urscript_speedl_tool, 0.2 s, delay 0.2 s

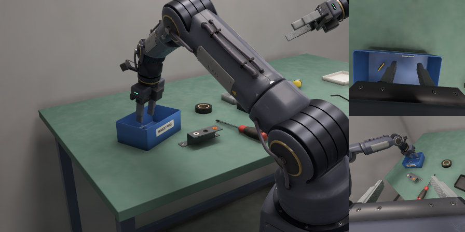R 333 194 1073, -90 43 -6, 14 42 89, 110. L -106 449 1099, -15 96 21, 57 -9 82, 47. Camera 510, -1 38 92, 100 3 0

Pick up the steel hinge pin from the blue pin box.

speedl(in_tool([0.000, 0.000, 0.000, 0.00, 0.00, 0.00]), a=5) # right
rq_move(0) # right
speedl(in_tool([0.011, 0.008, 0.075, 0.17, -0.29, 0.02]), a=5) # left
rq_move(147) # left
